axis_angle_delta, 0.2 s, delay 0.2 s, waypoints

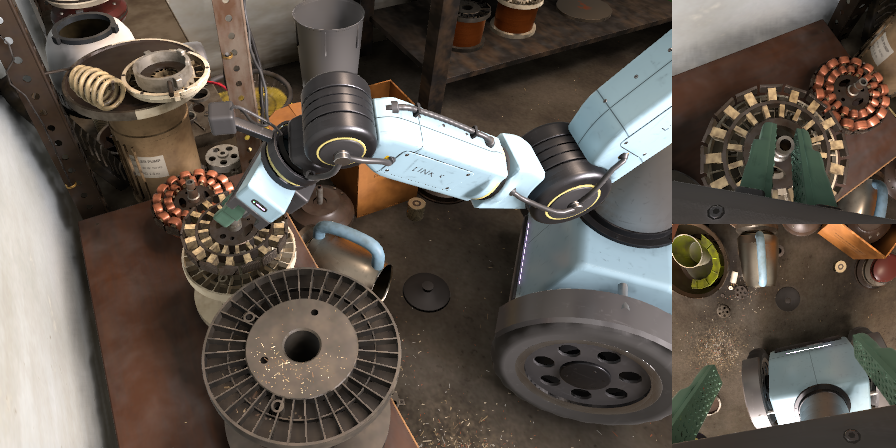R 420 39 325, 0 0 -100, 0 -100 0, 110. L 548 458 176, 65 5 -76, 7 -100 0, 14. Camera 274 833 632, 23 -64 -73, -94 -34 0

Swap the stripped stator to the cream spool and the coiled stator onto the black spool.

right position: -0.1 0.0 0.1; rotation: 0.41 -0.91 -0.11 0.1
left position: -0.1 0.0 -2.8; rotation: -0.83 -0.55 0.03 0.4; gripper: 0.0
